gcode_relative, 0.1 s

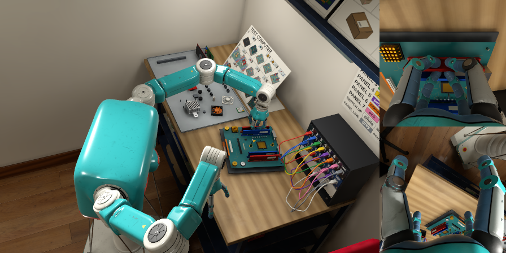R 367 -176 242, 0 -1 -100, -24 97 -1, 126, tips 0 -73 123, 72 0 123, 0 72 123, -72 0 123. L 584 350 72, -2 -1 -100, 56 83 -2, 14, tips 0 14 123, 14 0 122, 0 -13 122, -12 0 121. Base. Camera 312 -854 1326, -2 68 -73, 99 9 5

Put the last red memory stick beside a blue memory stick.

T2 G91 G1 X0.0 Y0.1 Z11.1 A0.0 B0.0 C0.0 S37.9
T2 M100 (middle) 0.0 -1.2 0.0
T2 M100 (ring) -2.2 0.0 -0.2
